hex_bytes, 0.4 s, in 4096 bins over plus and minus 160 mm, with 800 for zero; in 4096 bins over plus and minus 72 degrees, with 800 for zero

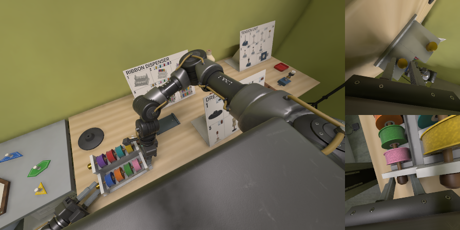R -124 610 160, -13 93 -35, -47 26 84, 38. L -329 614 37, 53 21 82, -22 -90 37, 34. Base. Camera 667, 0 83 56, 100 0 0

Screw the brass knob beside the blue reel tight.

800800800800800800A8581580D8109897FD554B0A800800800
